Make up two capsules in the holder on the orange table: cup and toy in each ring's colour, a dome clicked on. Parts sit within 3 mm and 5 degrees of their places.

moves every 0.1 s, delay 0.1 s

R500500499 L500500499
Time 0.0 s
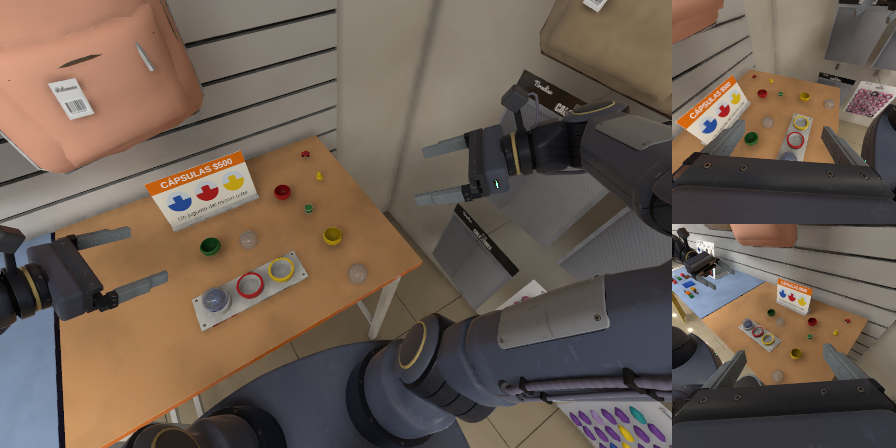C554 R535594344418553522527501596110e559531264 L419609314556550566574507433110e420532223

R495503503
R488509509500501499500
R478517517499502498500 L500499500
R468524524499503498461
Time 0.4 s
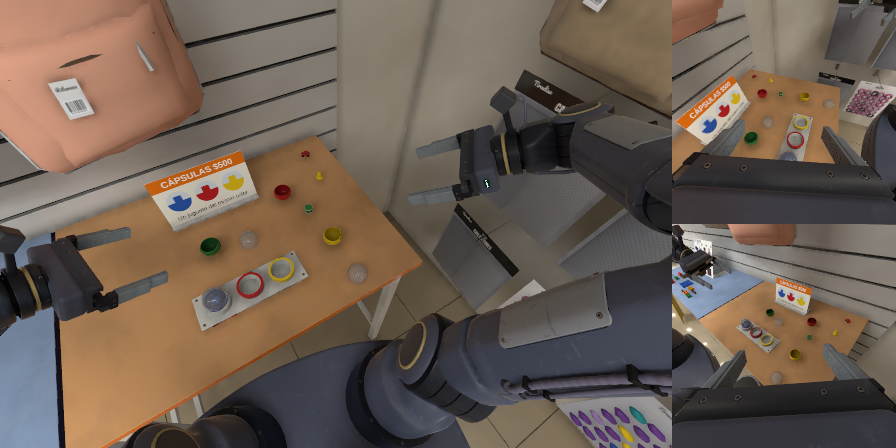C554 R533595346419554522527501596110e559531265 L419610314556550566574507433110e420532223

R463528528499504498500
R461531529500504497500
R460531529500504497500
R460531530499504497500
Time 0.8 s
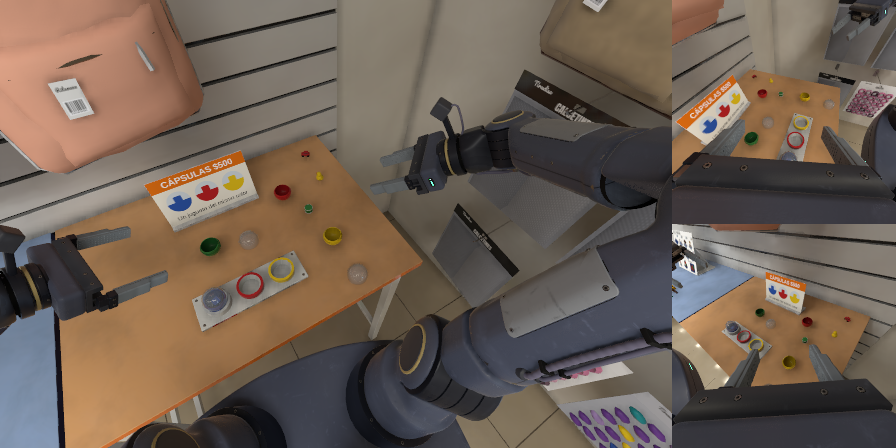C554 R517608358422557525532502595071e564532275 L419609314556550566574507433110e420532223

R461530530499504497500
R460530530500504497500
R460530530500504497500
R461530529499504497500
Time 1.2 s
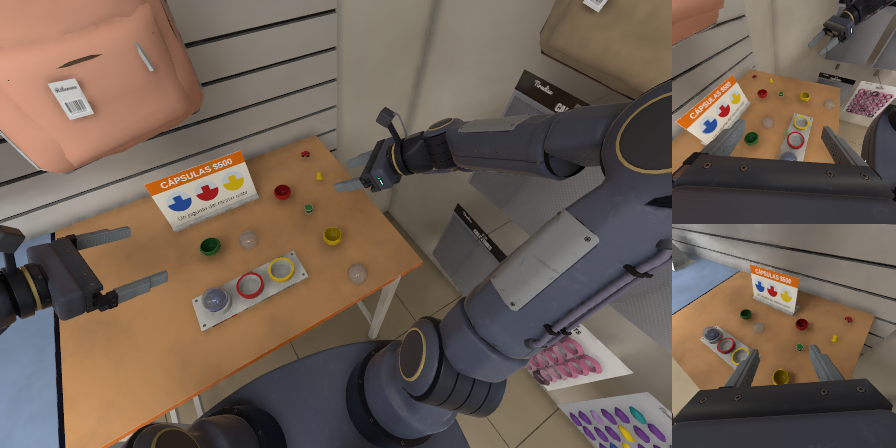C554 R500621370426561528537502593071e567536294 L419609314556550566574507433110e420532222

R461531530499504497500
R461531530500504497500
R461530530500504497500
R461531530500504497500
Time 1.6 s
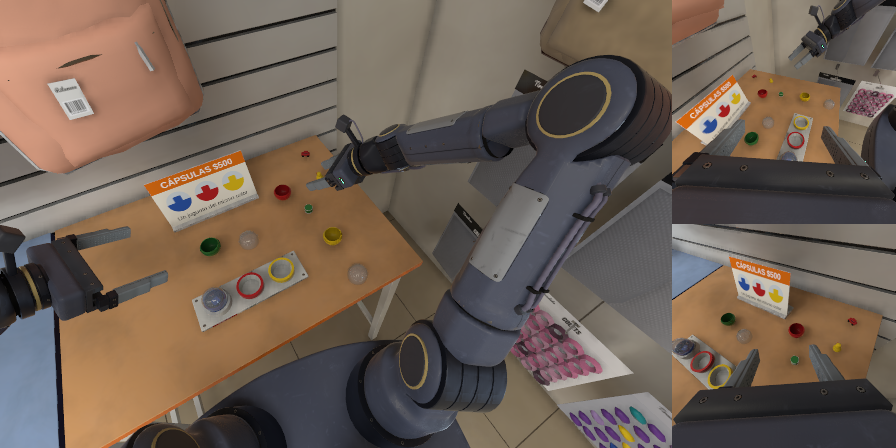C554 R486632381429564530541502591071e563544314 L419609314556550566574507433110e420532222

R461532530499504497500
R462532529499504497500
R463531528500504497500
R465532527500504497500
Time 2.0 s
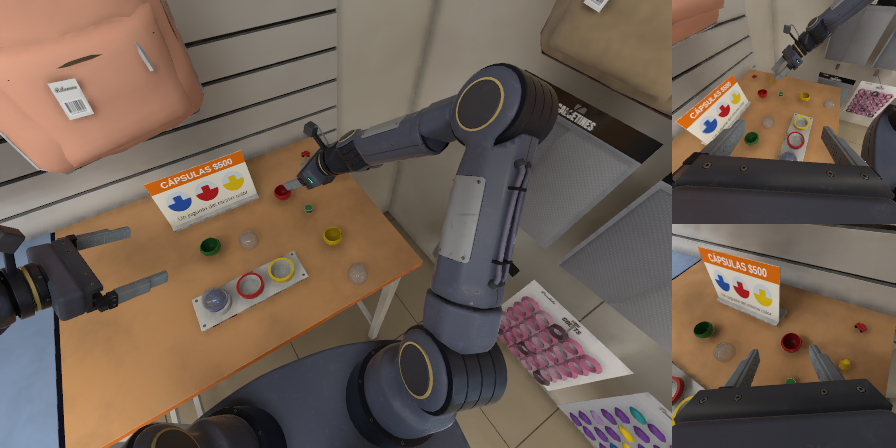C554 R468647395434568533546501589071e549554330 L419609314556550566574507433110e420532222

R473526521500503498500
R482520514500502499500
R492511507
hold
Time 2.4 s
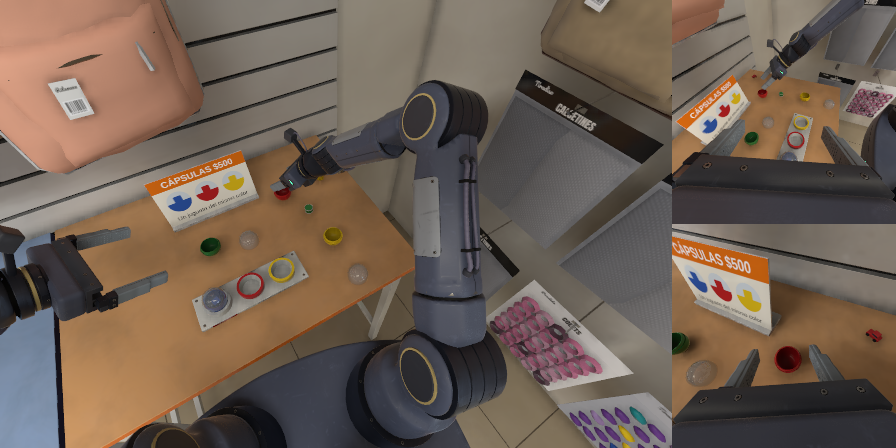C554 R458657402437569535549500587071e536563339 L419609313556550566574506433110e420532222

R500500500500501500500
hold
hold
hold
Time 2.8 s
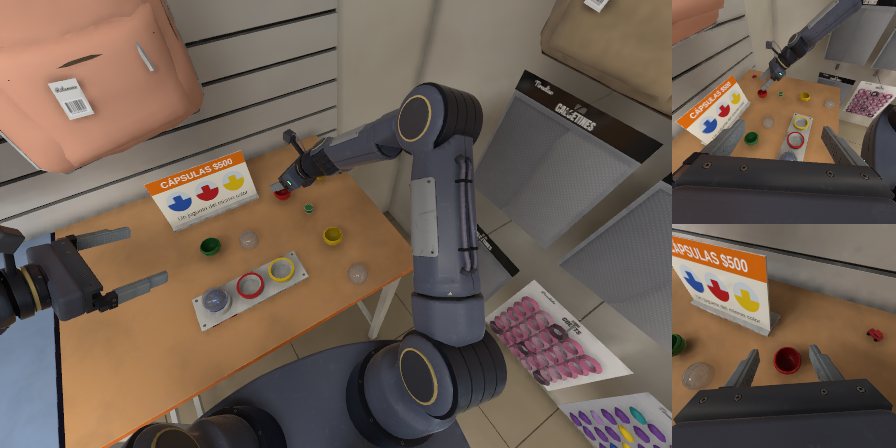C554 R458658403438570536550500587071e535564340 L419609313556550566574506433110e420532222

hold
R501499499
hold
R501498499
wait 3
R499508500
R497516502
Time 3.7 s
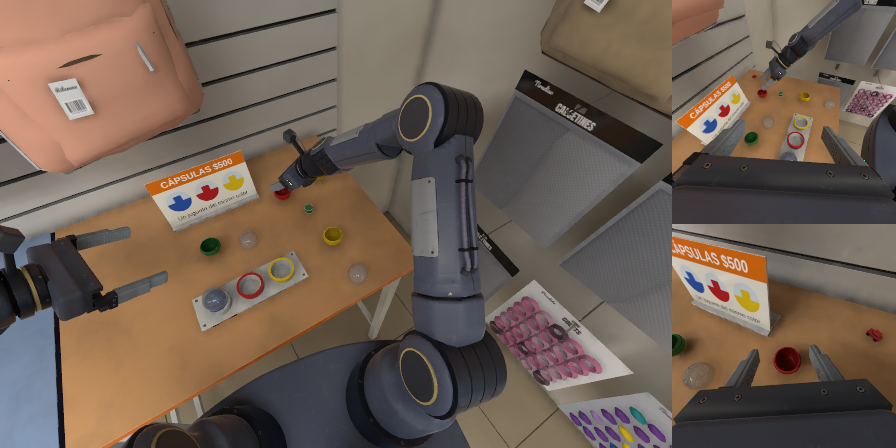C554 R458657403438569536550500587071e535564340 L419609313556550566574506433110e420532222

R495525503
R494528504
R495525503
R498518502
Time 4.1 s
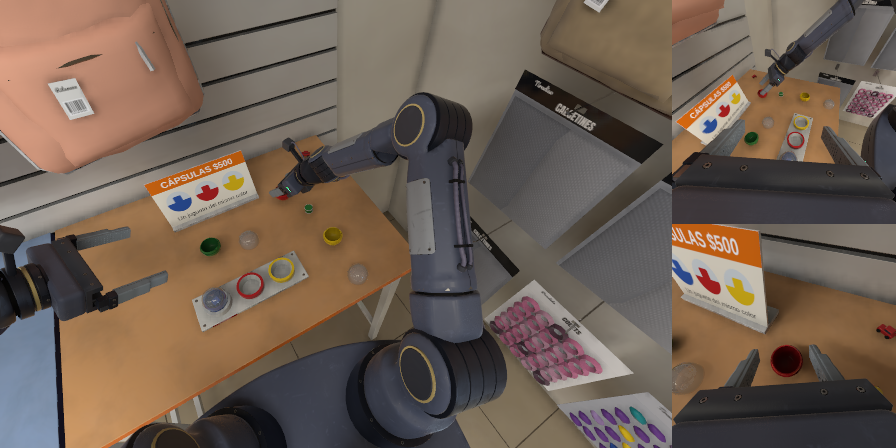C554 R456666404437570535550500587071e534572344 L419609313556550566574506433110e420532222

R500508500
hold
hold
R500499499500500500478
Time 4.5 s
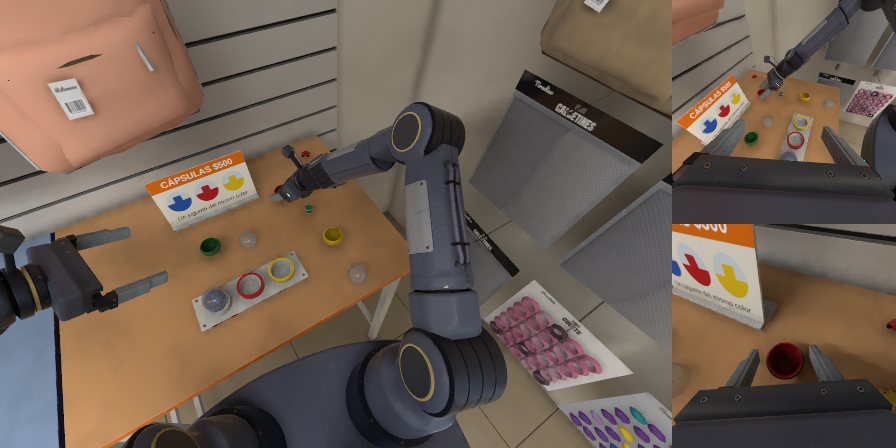C554 R455672405438569536550500587071e535576347 L419609313556550566574506433110e420532222

hold
hold
hold
hold
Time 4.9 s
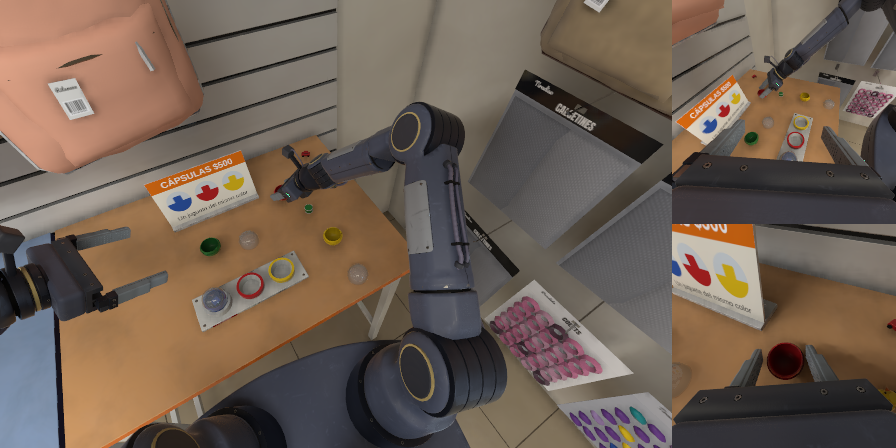C554 R455672405438570536550500587054e535576347 L419609313556550566574506433110e420532222

hold
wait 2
R500490497500499500500
R499479493
R497469480501497500500
